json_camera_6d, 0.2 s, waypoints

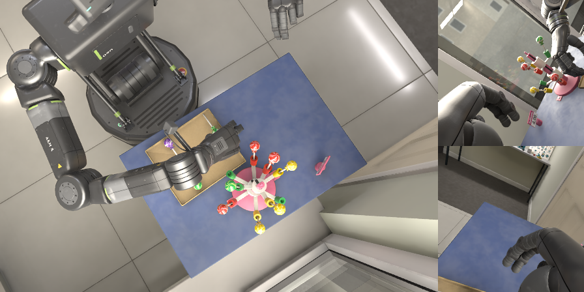R 10 -36 1021, 4 -15 99, 87 -48 -11, 34, tips 15 23 125, 24 71 125, 6 71 125, -10 41 66, -21 39 59. L 153 -287 895, 26 55 79, 8 -83 55, 33, tips 15 -23 124, 24 -71 126, 6 -71 125, -10 -40 66, -21 -39 60. Camera 1899, -1 -16 -99
{"right": {"position": [0.010, -0.036, 1.021], "rotation": [-0.493, -0.862, -0.115, 0.869, -0.483, -0.107], "gripper": 0.034, "thumb": [0.015, 0.023, 0.125], "index": [0.024, 0.071, 0.125], "middle": [0.006, 0.071, 0.125], "ring": [-0.010, 0.041, 0.066], "little": [-0.021, 0.039, 0.059]}, "left": {"position": [0.153, -0.287, 0.895], "rotation": [-0.963, 0.078, 0.259, 0.082, -0.830, 0.552], "gripper": 0.033, "thumb": [0.015, -0.023, 0.124], "index": [0.024, -0.071, 0.126], "middle": [0.006, -0.071, 0.125], "ring": [-0.010, -0.040, 0.066], "little": [-0.021, -0.039, 0.060]}}

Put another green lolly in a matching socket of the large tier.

{"right": {"position": [-0.001, -0.038, 1.036], "rotation": [-0.407, -0.880, -0.244, 0.912, -0.376, -0.166], "gripper": 0.034, "thumb": [0.015, 0.023, 0.125], "index": [0.024, 0.071, 0.125], "middle": [0.006, 0.072, 0.125], "ring": [-0.010, 0.041, 0.065], "little": [-0.021, 0.039, 0.059]}, "left": {"position": [0.153, -0.287, 0.895], "rotation": [-0.963, 0.078, 0.259, 0.081, -0.829, 0.553], "gripper": 0.033, "thumb": [0.015, -0.022, 0.124], "index": [0.024, -0.071, 0.126], "middle": [0.006, -0.071, 0.125], "ring": [-0.010, -0.041, 0.065], "little": [-0.021, -0.039, 0.059]}}
